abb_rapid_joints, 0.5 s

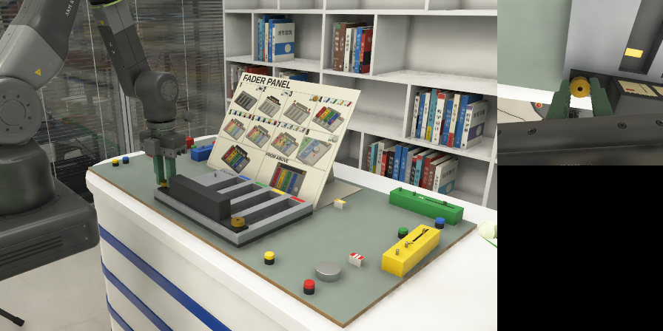R joints -11 43 118 0 19 -3, 392 1 64, 0 0 -100, 26 -97 0, 24. Torso joints 449. Base. Camera -119 -880 465, 62 70 -34, 75 -67 -1
MoveAbsJ [-11.5,42.6,118.3,-0.1,18.9,-3.5], vmax, fine, tool0;
g_MoveTo 24.2;
Set_torso [448.9];
Set_base [0.0,0.0,0.0];

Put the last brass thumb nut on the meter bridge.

MoveAbsJ [-11.5,43.0,118.3,-0.3,18.7,60.2], vmax, fine, tool0;
g_MoveTo 0.2;
